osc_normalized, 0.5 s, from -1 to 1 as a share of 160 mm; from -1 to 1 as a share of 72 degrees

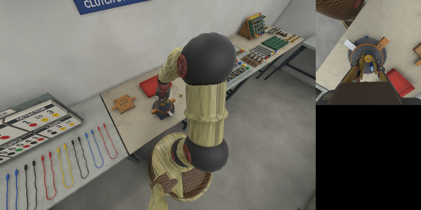R 404 -140 148, -1 0 -100, 71 70 -1, 25. Camera 33 152 880, 44 -30 -85, -55 -83 0

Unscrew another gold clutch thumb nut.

[-0.003, -0.001, 0.003, 0.000, -0.001, -0.345, 0.40]
